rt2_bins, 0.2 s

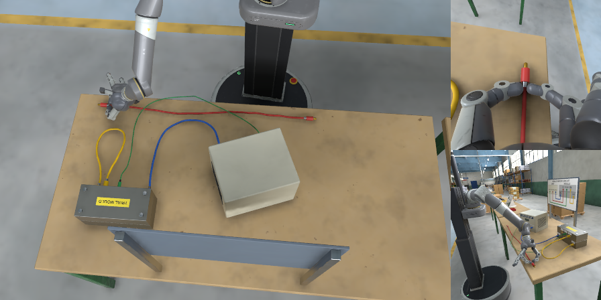R 465 -612 859, -3 -67 -74, -99 -9 13, 6, tips 0 -17 158, 30 125 157, 0 12 160, -30 125 157. Base. Camera 1247 93 2408, -39 -10 -91, -19 98 -3

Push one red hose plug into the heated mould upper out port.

0 128 128 128 128 128 128 255 128 130 128 128 128 128 128 125 128 128 128 128 128 128 128
